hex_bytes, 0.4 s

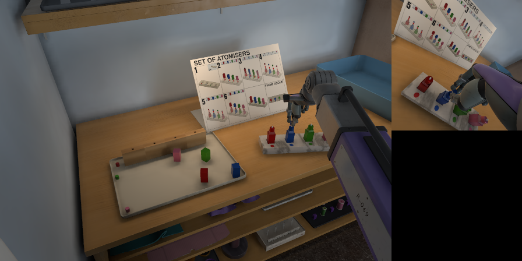R 318 551 821, 0 100 0, -2 0 100, 4, tips 15 38 122, 24 58 122, 6 58 123, -8 30 66, -17 31 59. Base. Camera 1466, -3 57 82, 100 5 0

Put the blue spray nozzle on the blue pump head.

800803831800800800FFF7FB7F28017FD7F37FF8027F47FA7FF7F47F4800800800800800800
